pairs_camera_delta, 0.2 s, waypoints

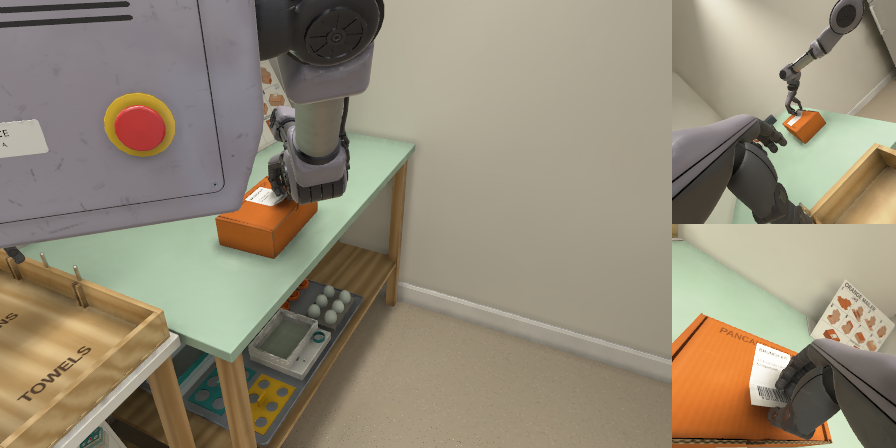R -131 -79 1231, 1 84 54, -70 -38 60, 23, tips 15 26 124, 22 63 125, 5 63 125, -12 64 121, -32 64 109. L -512 19 851, 22 65 73, -58 69 -44, 90, tips 15 6 124, 25 -99 125, 5 -99 125, -15 -99 122, -39 -97 106. Base. Camera 1430, -1 -84 -53

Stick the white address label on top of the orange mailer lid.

R: position x=+0 y=+2 z=+2 rotation rx=-4.4 ry=+2.3 rz=-3.5 grip=+16 thumb thumb_x=-1 thumb_y=-10 thumb_z=-1 index index_x=+1 index_y=+9 index_z=+0 middle middle_x=+0 middle_y=+10 middle_z=+0 ring ring_x=-1 ring_y=+9 ring_z=+0 little little_x=-2 little_y=+8 little_z=+1 | L: position x=+0 y=+0 z=+0 rotation rx=-0.1 ry=+0.1 rz=-0.1 thumb thumb_x=+0 thumb_y=+0 thumb_z=+0 index index_x=+0 index_y=+1 index_z=+0 middle middle_x=+0 middle_y=+0 middle_z=+0 ring ring_x=+0 ring_y=+0 ring_z=+0 little little_x=+0 little_y=+0 little_z=+0 | base forward=+0 left=+0 turn_left=+0.0
